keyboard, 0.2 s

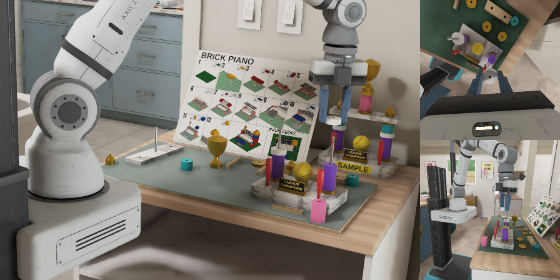R 278 358 1431, 0 100 1, 99 0 11, 34. Base. Camera 568, 1 28 96, 100 -5 0

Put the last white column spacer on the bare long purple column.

> d6 f4 s3 x6
